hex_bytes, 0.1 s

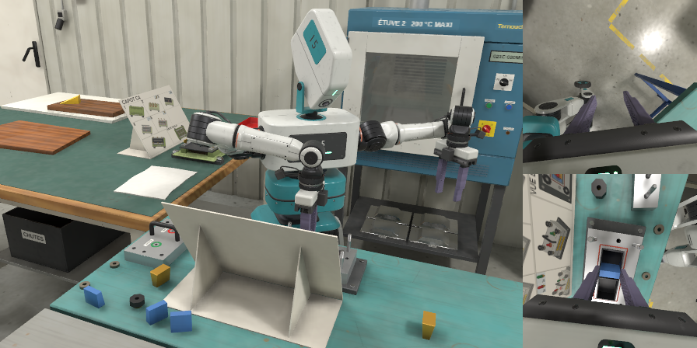R 138 639 1109, 0 100 0, 37 0 93, 47. L 618 595 1356, 0 100 0, 45 0 -89, 64. Base. Camera 1622, 1 37 93, 100 -1 0

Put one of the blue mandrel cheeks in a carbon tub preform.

7F97FA82D800800800B63800800800800800800803800800800
